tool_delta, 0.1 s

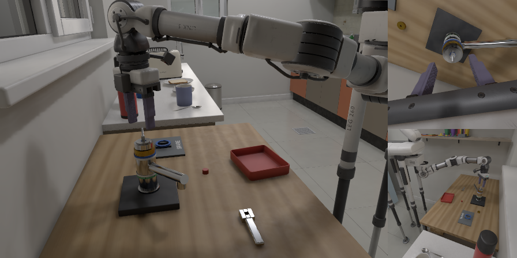R -132 213 638, 0 100 0, 71 0 -70, 59. Base. Camera 413, -2 35 94, 100 5 0

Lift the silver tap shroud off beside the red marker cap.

R500500533 B500500500
